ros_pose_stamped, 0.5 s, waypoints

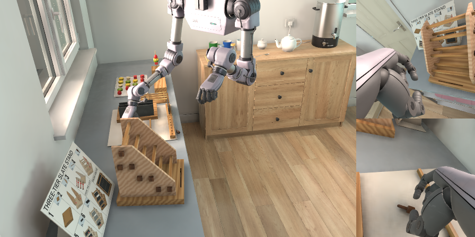R 413 -280 33, -8 22 -97, 99 12 -5, 11, tips 16 28 108, 22 64 109, 5 43 75, -11 40 66, -27 38 59. L 401 276 377, 8 2 -100, -100 0 -8, 11, tips 15 -28 108, 22 -65 109, 5 -44 74, -11 -40 66, -27 -38 59. Base. Camera 1429 1147 1083, -60 -62 -50, -69 72 -6
right_pose: {position: {x: 0.4126, y: -0.2795, z: 0.0332}, orientation: {x: -0.660, y: -0.742, z: -0.055, w: 0.102}}
right_gripper: {position: 0.0106}
right_thumb: {thumb_x: 0.0157, thumb_y: 0.0283, thumb_z: 0.1084}
right_index: {index_x: 0.0225, index_y: 0.0645, index_z: 0.1093}
right_middle: {middle_x: 0.0050, middle_y: 0.0432, middle_z: 0.0746}
right_ring: {ring_x: -0.0113, ring_y: 0.0401, ring_z: 0.0660}
right_little: {little_x: -0.0271, little_y: 0.0379, little_z: 0.0594}
left_pose: {position: {x: 0.4010, y: 0.2765, z: 0.3772}, orientation: {x: -0.706, y: 0.707, z: -0.021, w: 0.035}}
left_gripper: {position: 0.0107}
left_thumb: {thumb_x: 0.0153, thumb_y: -0.0284, thumb_z: 0.1085}
left_index: {index_x: 0.0225, index_y: -0.0645, index_z: 0.1091}
left_middle: {middle_x: 0.0050, middle_y: -0.0436, middle_z: 0.0738}
left_ring: {ring_x: -0.0113, ring_y: -0.0398, ring_z: 0.0660}
left_little: {little_x: -0.0271, little_y: -0.0377, little_z: 0.0592}
base: {forward: 0.0000, left: 0.0000, turn_left: 0.000}

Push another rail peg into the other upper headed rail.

right_pose: {position: {x: 0.4144, y: -0.2945, z: 0.0661}, orientation: {x: -0.677, y: -0.723, z: -0.072, w: 0.117}}
right_thumb: {thumb_x: 0.0158, thumb_y: 0.0281, thumb_z: 0.1084}
right_index: {index_x: 0.0223, index_y: 0.0646, index_z: 0.1094}
right_middle: {middle_x: 0.0050, middle_y: 0.0432, middle_z: 0.0748}
right_ring: {ring_x: -0.0114, ring_y: 0.0402, ring_z: 0.0666}
right_little: {little_x: -0.0271, little_y: 0.0379, little_z: 0.0595}
left_pose: {position: {x: 0.4013, y: 0.2767, z: 0.3769}, orientation: {x: -0.706, y: 0.707, z: -0.021, w: 0.035}}
left_gripper: {position: 0.0104}
left_index: {index_x: 0.0220, index_y: -0.0639, index_z: 0.1091}
left_middle: {middle_x: 0.0050, middle_y: -0.0436, middle_z: 0.0737}
left_ring: {ring_x: -0.0115, ring_y: -0.0397, ring_z: 0.0653}
left_little: {little_x: -0.0273, little_y: -0.0373, little_z: 0.0585}
